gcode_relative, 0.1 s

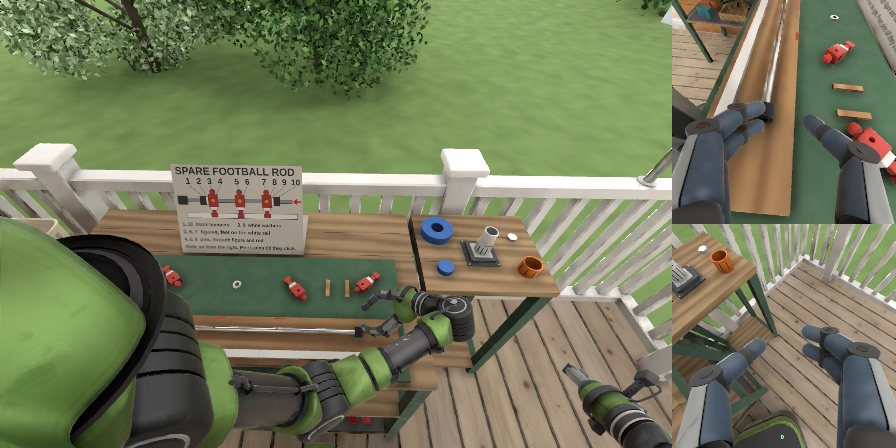R 499 -331 184, 67 -22 -71, -30 -95 0, 39, tips 0 -29 146, 12 28 147, -12 28 147. L 465 140 77, -40 70 -59, 88 48 -2, 41, tips 0 30 145, 12 -29 146, -12 -29 146. Base. Head 29 47. Camera 101 38 837, 60 33 -73, 48 -88 0

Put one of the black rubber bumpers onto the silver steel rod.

T1 G91 G1 X0.0 Y0.0 Z0.0 A0.0 B0.0 C0.0 S40.0
T2 G91 G1 X0.0 Y0.0 Z0.0 A0.0 B0.0 C0.0 S41.3
